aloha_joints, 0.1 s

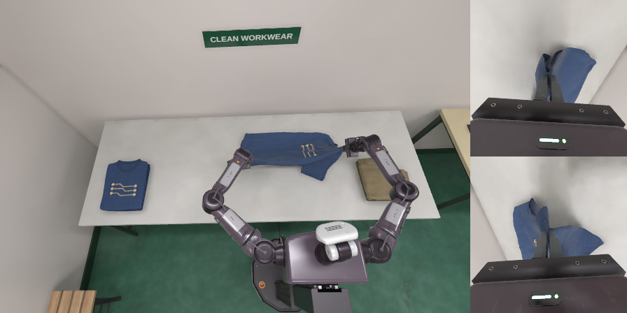R joints 93 42 -101 60 -62 7 16, 687 -319 170, 34 12 -93, -94 -6 -34, 4. L joints 100 50 -109 85 -60 -2 42, 627 285 170, 35 -6 -93, 93 13 34, 5. Torso joints 757. Base. Camera -15 298 1554, 44 4 -90, -1 -100 -4
[1.742, 0.868, -1.895, 1.477, -1.054, -0.032, 0.734, 0.04, 1.627, 0.729, -1.762, 1.040, -1.088, 0.115, 0.274, 0.03, 0.757, 0.000, 0.000, 0.000]

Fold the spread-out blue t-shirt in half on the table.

[1.766, 0.886, -1.871, 1.485, -1.032, -0.069, 0.726, 0.05, 1.648, 0.765, -1.728, 1.091, -1.053, 0.074, 0.296, 0.05, 0.757, 0.000, 0.000, 0.000]
